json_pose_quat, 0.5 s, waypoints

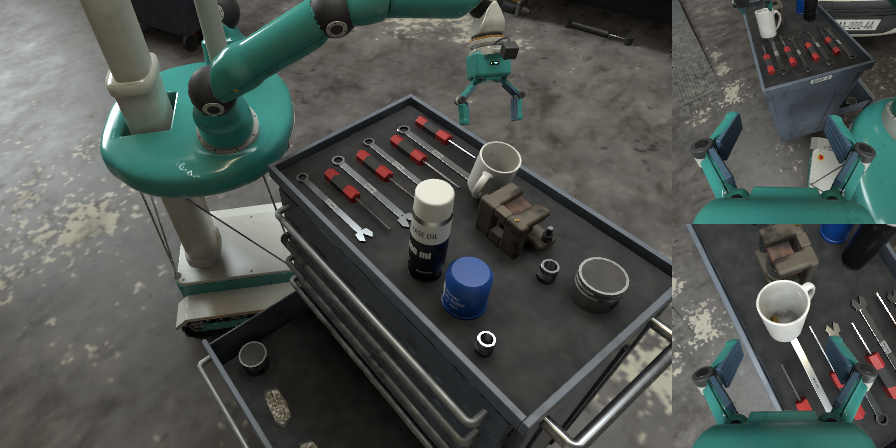R 616 -426 967, -3 -64 -77, -99 -6 8, 96. L 402 29 1044, 23 -84 -50, -97 -21 -10, 96. Camera 254 -1184 1574, 4 67 -74, 99 -12 -6
{"right": {"position": [0.616, -0.426, 0.967], "rotation": [0.262, 0.693, -0.634, 0.220], "gripper": 0.096}, "left": {"position": [0.402, 0.029, 1.044], "rotation": [0.280, 0.656, -0.564, 0.416], "gripper": 0.096}}

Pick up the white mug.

{"right": {"position": [0.613, -0.489, 0.896], "rotation": [0.269, 0.692, -0.629, 0.228]}}
